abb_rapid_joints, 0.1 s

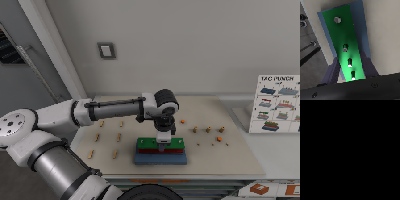R joints -64 98 79 144 -104 -90 10, 517 -47 978, -1 0 -100, 100 -1 -1, 44. Torso joints 656. Base. Head 0 42. Camera 254 0 1454, 74 0 -67, 0 -100 0
MoveAbsJ [-63.7,97.9,78.9,143.8,-104.2,-90.1,9.8], vmax, fine, tool0;
g_MoveTo 43.8;
Set_torso [656.0];
Set_base [0.0,0.0,0.0];
Set_head [-0.1,42.1];

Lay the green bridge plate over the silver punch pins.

g_MoveTo 58.8;
Set_base [-0.2,-0.2,0.0];
